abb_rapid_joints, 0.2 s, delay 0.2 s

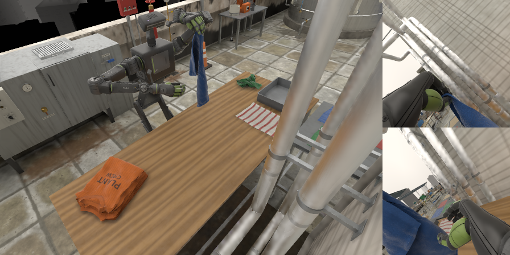R joints 106 74 -107 122 60 -1 109, 481 -139 408, 11 97 -20, 99 -9 12, 40, tips 15 20 124, 21 74 125, 4 74 125, -13 75 122, -28 77 109. L joints 136 27 -82 103 54 -80 65, 487 25 680, 78 -1 -62, -61 21 -76, 0, tips 15 -40 125, 22 -53 126, 2 -47 126, -12 -46 121, -28 -49 109. Torso joints 462. Base. Camera 1357 -870 1113, -54 49 -68, 70 71 -4
T_ROB_R: MoveAbsJ [105.6,74.5,-107.3,122.1,60.4,-1.0,109.4], vmax, fine, tool0;
T_ROB_R: g_MoveTo 39.7;
T_ROB_R: Set_thumb [14.7,19.6,124.0];
T_ROB_R: Set_index [21.3,74.1,125.3];
T_ROB_R: Set_middle [4.0,74.4,125.1];
T_ROB_R: Set_ring [-12.8,75.1,121.8];
T_ROB_R: Set_little [-27.7,76.8,109.3];
T_ROB_L: MoveAbsJ [136.4,26.5,-82.0,103.0,53.7,-79.9,65.1], vmax, fine, tool0;
T_ROB_L: g_MoveTo 0.0;
T_ROB_L: Set_thumb [15.2,-40.5,124.7];
T_ROB_L: Set_index [21.9,-52.8,126.4];
T_ROB_L: Set_middle [2.3,-46.7,125.6];
T_ROB_L: Set_ring [-12.3,-46.5,121.5];
T_ROB_L: Set_little [-27.7,-49.3,109.2];
Set_torso [462.1];
Set_base [0.0,0.0,0.0];

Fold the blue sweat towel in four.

T_ROB_R: MoveAbsJ [127.7,67.3,-133.8,116.8,56.4,11.9,119.0], vmax, fine, tool0;
T_ROB_R: Set_thumb [14.9,19.8,124.0];
T_ROB_R: Set_index [21.2,73.7,125.3];
T_ROB_R: Set_middle [4.0,74.5,125.1];
T_ROB_R: Set_ring [-12.7,75.2,121.7];
T_ROB_R: Set_little [-27.6,77.0,109.3];
T_ROB_L: MoveAbsJ [132.8,31.3,-79.0,103.9,55.8,-70.4,59.5], vmax, fine, tool0;
T_ROB_L: g_MoveTo 0.3;
T_ROB_L: Set_thumb [19.4,-72.5,108.4];
T_ROB_L: Set_index [19.4,-32.2,117.1];
T_ROB_L: Set_middle [4.8,-38.9,120.8];
T_ROB_L: Set_ring [-12.3,-47.3,121.5];
T_ROB_L: Set_little [-27.6,-50.1,109.2];
Set_base [0.0,0.1,0.0];
